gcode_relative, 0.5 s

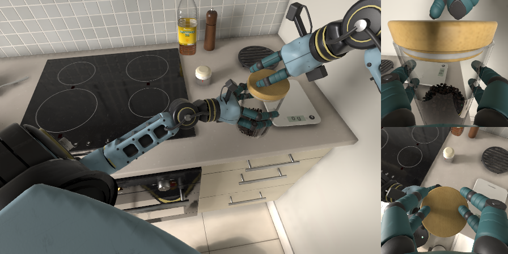R 545 131 1156, 22 57 -79, 93 -35 0, 52, tips 19 -34 131, 19 34 131, -19 34 131, -19 -34 131. L 541 116 1050, 77 -63 -12, -64 -77 1, 92, tips 18 53 132, 19 -55 132, -19 -55 132, -19 53 132. Camera 114 45 1470, 48 35 -80, 59 -81 0

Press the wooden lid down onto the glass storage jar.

T1 G91 G1 X-0.3 Y-0.3 Z6.6 A0.0 B0.0 C0.0 S54.9
T1 M100 (thumb) 0.0 -3.6 0.5
T1 M100 (index) 0.0 3.2 -0.1
T1 M100 (middle) 0.0 4.1 0.9
T1 M100 (ring) 0.0 -3.5 0.8
T2 G91 G1 X-0.3 Y-0.2 Z-0.2 A0.0 B0.0 C0.0 S77.0
